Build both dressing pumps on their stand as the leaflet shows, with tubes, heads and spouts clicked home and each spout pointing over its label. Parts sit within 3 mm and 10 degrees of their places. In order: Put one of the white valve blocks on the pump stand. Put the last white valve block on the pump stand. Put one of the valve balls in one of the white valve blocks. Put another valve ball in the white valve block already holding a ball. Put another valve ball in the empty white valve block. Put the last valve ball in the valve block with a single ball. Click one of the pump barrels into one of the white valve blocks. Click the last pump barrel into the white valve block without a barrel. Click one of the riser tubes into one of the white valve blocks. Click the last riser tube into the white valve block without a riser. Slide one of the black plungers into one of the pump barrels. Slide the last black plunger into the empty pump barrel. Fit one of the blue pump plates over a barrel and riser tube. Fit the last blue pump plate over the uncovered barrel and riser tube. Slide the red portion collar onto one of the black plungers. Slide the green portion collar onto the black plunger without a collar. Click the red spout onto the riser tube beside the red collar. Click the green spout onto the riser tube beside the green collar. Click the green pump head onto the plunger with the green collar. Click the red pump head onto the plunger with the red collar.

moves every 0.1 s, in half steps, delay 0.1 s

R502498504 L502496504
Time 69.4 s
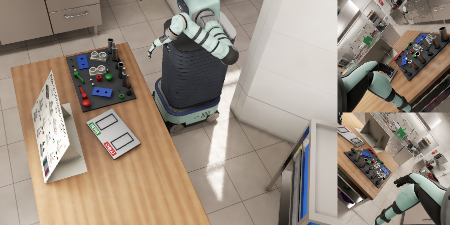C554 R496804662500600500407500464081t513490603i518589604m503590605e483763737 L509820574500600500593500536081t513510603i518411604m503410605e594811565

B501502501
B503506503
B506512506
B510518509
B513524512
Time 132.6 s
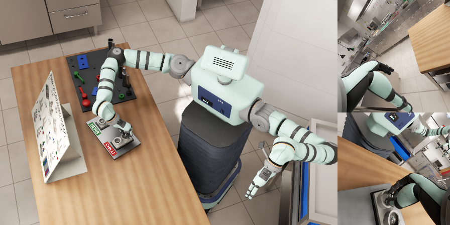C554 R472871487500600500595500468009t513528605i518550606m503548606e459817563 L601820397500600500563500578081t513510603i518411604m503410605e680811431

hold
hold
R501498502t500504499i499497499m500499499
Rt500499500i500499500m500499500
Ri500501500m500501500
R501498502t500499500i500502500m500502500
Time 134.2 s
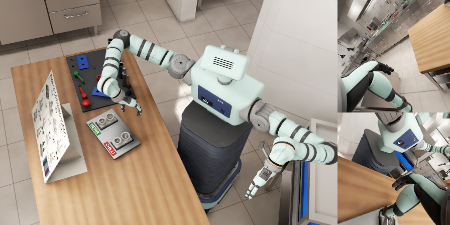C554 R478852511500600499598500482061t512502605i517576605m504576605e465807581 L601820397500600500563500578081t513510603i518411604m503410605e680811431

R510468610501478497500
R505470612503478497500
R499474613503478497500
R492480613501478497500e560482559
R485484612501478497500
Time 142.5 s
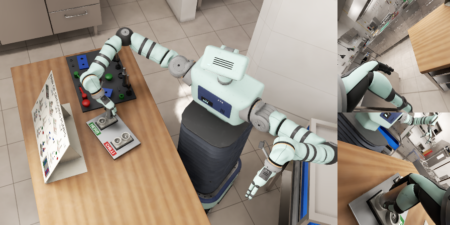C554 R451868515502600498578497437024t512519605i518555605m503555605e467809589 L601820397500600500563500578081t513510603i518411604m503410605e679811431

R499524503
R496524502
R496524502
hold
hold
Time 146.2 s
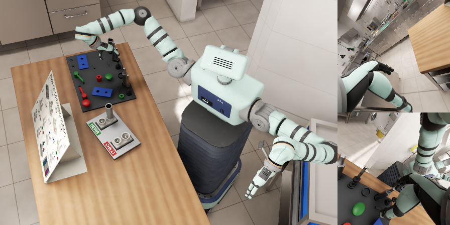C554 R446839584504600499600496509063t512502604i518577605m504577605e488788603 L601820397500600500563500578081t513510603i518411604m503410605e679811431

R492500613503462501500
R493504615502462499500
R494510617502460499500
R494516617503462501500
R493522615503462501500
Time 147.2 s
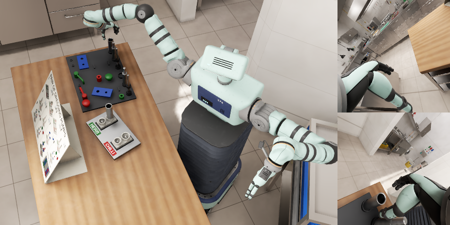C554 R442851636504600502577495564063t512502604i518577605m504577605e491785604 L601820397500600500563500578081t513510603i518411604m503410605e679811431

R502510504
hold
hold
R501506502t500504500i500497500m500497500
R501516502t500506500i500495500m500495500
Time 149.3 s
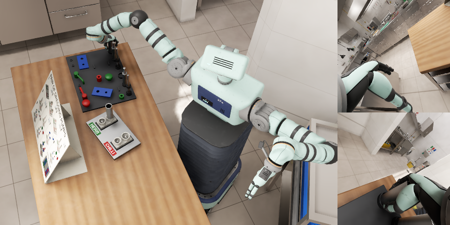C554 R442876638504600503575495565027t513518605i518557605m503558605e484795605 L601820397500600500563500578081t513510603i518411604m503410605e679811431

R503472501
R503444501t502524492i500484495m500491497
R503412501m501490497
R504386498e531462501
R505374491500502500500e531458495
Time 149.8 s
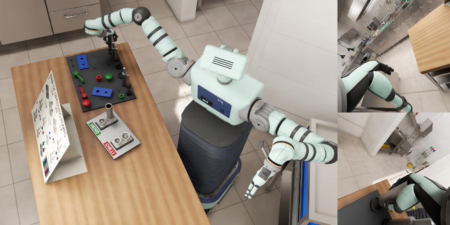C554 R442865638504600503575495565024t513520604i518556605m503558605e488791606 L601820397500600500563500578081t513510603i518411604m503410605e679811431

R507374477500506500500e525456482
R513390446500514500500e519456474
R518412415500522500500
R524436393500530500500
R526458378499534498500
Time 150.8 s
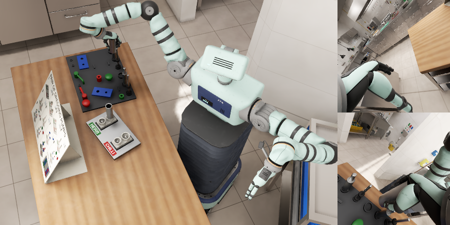C554 R451830589504600503596495527024t513520604i519556605m504557605e496774596 L601820397500600500563500578081t513510603i518411604m503410605e679811431

R526516374497536499500e462554528
R526518374497534499500
R528520373497534499500
R528524373497536499500
R528526373497536499500
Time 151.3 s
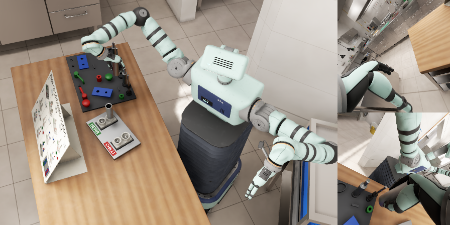C554 R458835555505600501600495495024t513520604i519556605m504557605e486788602 L601820397500600500563500578081t513510603i518411604m503410605e679811431

R528528373496534500500
R529532375496534500500
R529534375497536499500
R527538376497534499500
R526542378496534500500
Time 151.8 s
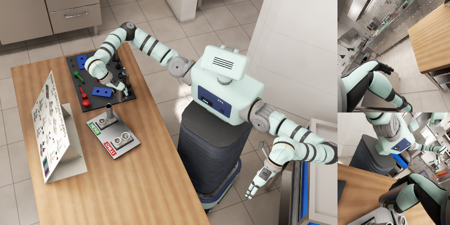C554 R465845521504600500593496464024t513520604i519556605m504557605e471805593 L601820397500600500563500578081t513510603i518411604m503410605e680811431

R527544380496534500500
R527548385496532500500
R524554394496528500500
R519552426497520499500
R513542461497512499500
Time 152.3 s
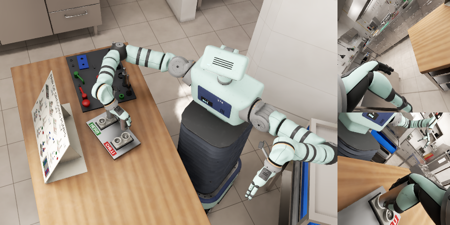C554 R470859491504600498580496440024t513520604i519556605m504557605e461822576 L601820397500600500563500578081t513510603i518411604m503410605e680811431

R508524483
R505508496
hold
hold
R503502501498500501500
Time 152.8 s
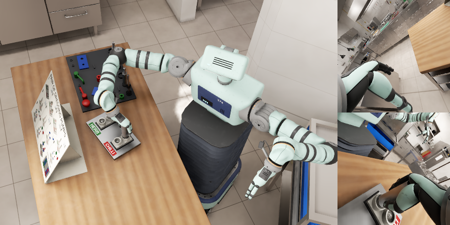C554 R471864487504600497578495438024t513520604i519556605m504557605e460826573 L601820397500600500563500578081t513510603i518411604m503410605e680811431

R505506502496500502500
R503506503
R502506504
R501510502
R503510501
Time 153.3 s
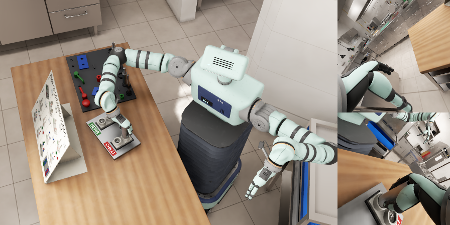C554 R472866487504600495578494438024t513520604i519556605m504557605e460827574 L601820397500600500563500578081t513510603i518411604m503410605e680811431

hold
hold
hold
R501506502
R501514502
R501518502
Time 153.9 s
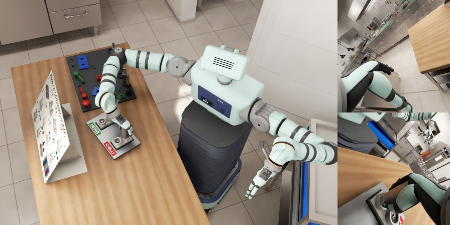C554 R472868487503600495578494438024t513520604i519555605m504557605e460828574 L601820397500600500563500578081t513510603i518411604m503410605e680811431

R501524502
R499526503
R496528502
R497500499500500500500 L496498500
R498498501
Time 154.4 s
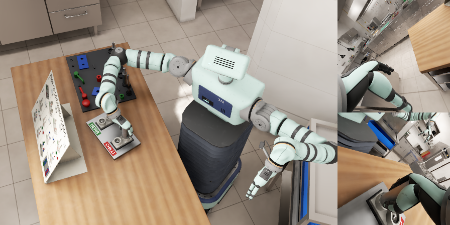C554 R472869487504600495578494438024t513519604i519554605m504557605e460828573 L602820397500600500563500578081t513510603i518411604m503410605e679811431

R498502501
hold
hold
R499502503
hold
R499498503501500502500
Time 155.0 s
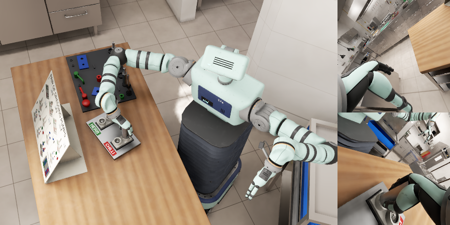C554 R472868487503600495578494438024t513519604i519555605m504557605e460828574 L601820397500600500563500578081t513510603i518411604m503410605e679811431

R499496503
hold
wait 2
R499494503
R499492503
hold
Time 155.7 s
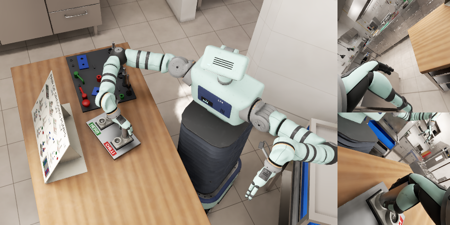C554 R472868487503600495578495438024t513520604i519555605m504557605e460828574 L601820397500600500563500578081t513510603i518411604m503410605e680811431

hold
hold
Re500512496
Re500534491
Re501544493
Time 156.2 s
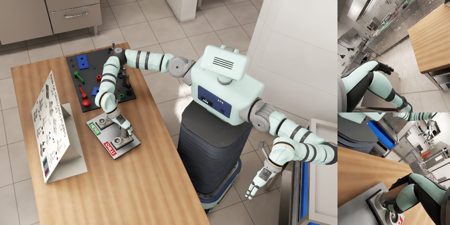C554 R472868487503600495578495438024t513520604i519555605m504557605e460828574 L601820397500600500563500578081t513510603i518411604m503410605e680811431

Re503552488
Rt501521494i498487496m500493497e504554485
R501498502t500509498i499495499m500497499
R501498502t500499500i501500500m500501500
Ri501501500
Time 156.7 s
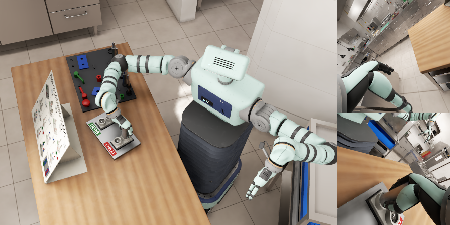C554 R472868487503600495578495438025t513519604i518555605m504557605e461839572 L601820397500600500563500578081t513510603i518411604m503410605e680811431

Rt500499500i500502500m500502500
Rt500498500i500502500m500502500
Rt500496500i500504500m500504500
Rt500492500i499511500m500509500
Rt500488500i499515500m500513500
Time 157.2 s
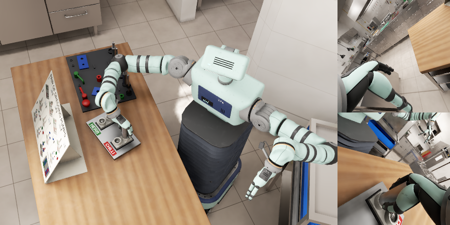C554 R472867487502600495578495438031t513516605i519559606m504561606e461839572 L601820397500600500563500578081t513510603i518411604m503410605e680811431

hold
Rt500494500
hold
R502496504 L500494504
R502488504e500488500 L500486504e502486504
R502472504498500501500e503466503 L502470505498500501500e505464511
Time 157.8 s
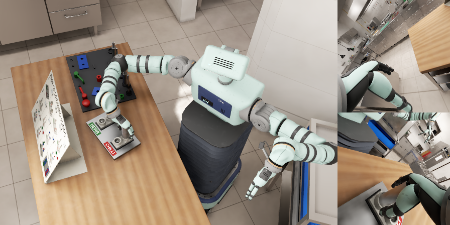C554 R472867487502600495578495438057t513504605i518574606m504573606e461839572 L601820397500600500563500578081t513510603i518411604m503410605e680811431

R502456504e506446504 L505456506e509442516
R504444505e507438501 L506446508e508426518
R504444505e507440497 L504444505e505420522
R501454502e507448497 L503452501e505426520
R497460499e507452497 L500458500e504430518
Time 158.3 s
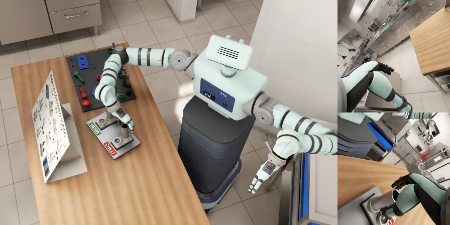C554 R472857488502600494578495438057t513504605i518574606m504573606e462825573 L602810398500600499563501578081t513510603i518411604m503410605e681796435

R498458501e507452497 L497456499e505428520
R501460502e505454498 L500460500e503428521
R503462501e505456496 L501462502e503428521
R501466502e506458495 L501468502e501426522
R500478500502500499500e506462495 L500478500500500500500e501428522
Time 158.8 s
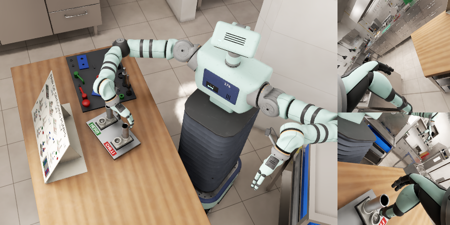C554 R472846488502600494578495438057t513504605i518574606m504573606e464812573 L601799397500600499563500578081t513510603i518411604m503410605e682776441

R500494500e503480497 Le499456516
hold
hold
hold
hold
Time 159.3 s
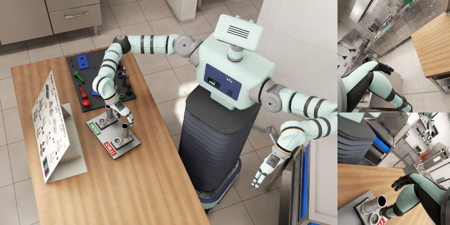C554 R471843487503600495578495438057t513504605i518574606m504573606e465807572 L601795397500600500563500578081t513510603i518411604m503410605e682767444

R501484526497498499500
R500474553
R496474579498496496500
R494480597498494495500
R492486607498494495500
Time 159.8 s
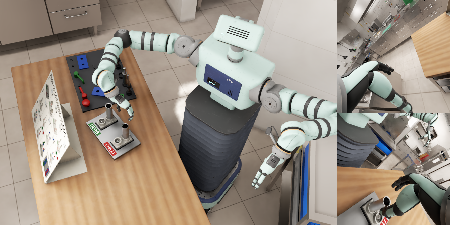C554 R471839497504600494579493439057t513504605i518574606m504573606e466803582 L601795397500600500563500578081t513510603i518411604m503410605e683767444

R492492607498494495500
R493494606499494494500
R494494608499492494500
R494496608499492494500
R496498607498494495500
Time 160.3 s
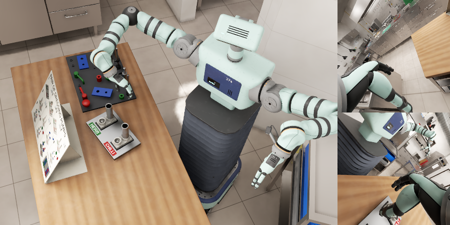C554 R469837526509599491582487444057t513504605i518574606m504573606e476785604 L601795397500600499563500578081t513510603i518411604m503410605e682767444

R493498606498494496500
R493500606500494496500
R493504606499494494500
R492506609499492494500
R492510609500492496500
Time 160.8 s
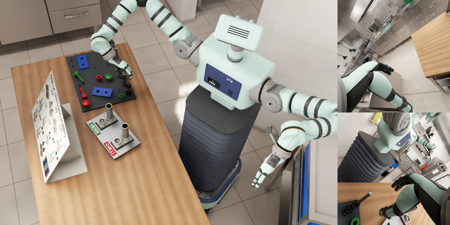C554 R467838554515598490584482448057t513504605i518574606m504573606e489762605 L601795397500600499563500578081t513510603i518411604m503410605e682767444

R495516599498494496500
R497524572498496496500
R499530542501496497500 L503498501
R500520520
R501506506
